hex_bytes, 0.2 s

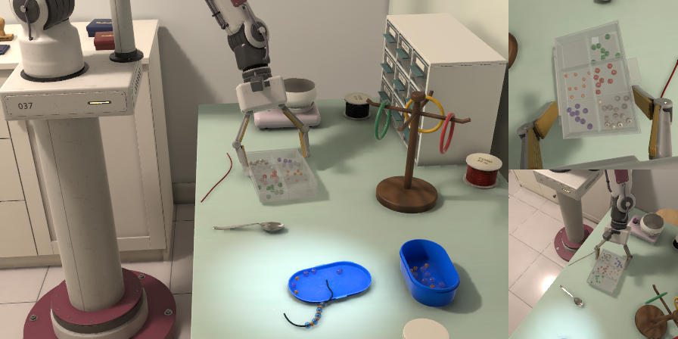R 37 654 1202, 21 87 -44, -97 11 -23, 125. Camera 680, -1 49 87, 100 2 0

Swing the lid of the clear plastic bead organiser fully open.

7F88097F08108BE7F5405
